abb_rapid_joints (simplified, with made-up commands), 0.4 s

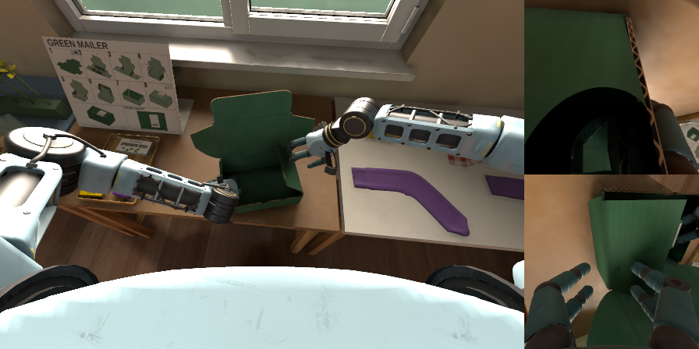R joints 77 52 -101 106 86 -47 -44, 458 -114 902, 11 42 -90, -14 90 41, 53, tips 18 -36 131, 19 34 131, -19 36 131, -19 -35 131. L joints 68 30 -122 113 16 -80 33, 414 122 812, 60 14 -79, -22 98 0, 13, tips 18 14 129, 19 -15 128, -19 -10 130, -19 11 130. Torso joints 764. Base. Head 0 62. Camera 116 -1 1445, 47 0 -88, 0 -100 0
T_ROB_R: MoveAbsJ [76.9,51.6,-101.4,106.2,85.5,-47.4,-43.9], v10, fine, tool0;
T_ROB_R: g_MoveTo 53.4;
T_ROB_R: Set_thumb [18.3,-35.8,131.0];
T_ROB_R: Set_index [18.6,33.8,130.5];
T_ROB_R: Set_middle [-18.6,35.5,130.9];
T_ROB_R: Set_ring [-18.6,-35.3,130.9];
T_ROB_L: MoveAbsJ [68.1,30.2,-121.9,112.9,15.6,-79.7,33.1], v10, fine, tool0;
T_ROB_L: g_MoveTo 12.9;
T_ROB_L: Set_thumb [18.1,13.8,128.6];
T_ROB_L: Set_index [18.6,-15.3,128.2];
T_ROB_L: Set_middle [-18.6,-10.5,129.9];
T_ROB_L: Set_ring [-18.6,10.7,129.5];
Set_torso [764.0];
Set_base [0.0,0.0,0.0];
Set_head [0.1,62.0];

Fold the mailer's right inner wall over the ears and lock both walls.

T_ROB_R: MoveAbsJ [69.0,45.7,-106.1,114.1,35.6,-48.9,-5.3], v150, fine, tool0;
T_ROB_R: g_MoveTo 56.9;
T_ROB_R: Set_thumb [18.3,-35.6,131.0];
T_ROB_R: Set_index [18.6,37.5,131.9];
T_ROB_R: Set_middle [-18.6,36.0,130.5];
T_ROB_R: Set_ring [-18.6,-35.6,131.0];
T_ROB_L: MoveAbsJ [67.4,29.7,-122.7,112.0,13.0,-80.2,34.4], v10, fine, tool0;
T_ROB_L: g_MoveTo 12.2;
T_ROB_L: Set_thumb [18.7,12.9,128.3];
T_ROB_L: Set_index [18.6,-14.8,128.3];
T_ROB_L: Set_middle [-18.6,-0.9,125.6];
T_ROB_L: Set_ring [-18.6,0.6,125.4];
Set_base [0.0,-0.1,0.0];
Set_head [0.0,61.9];
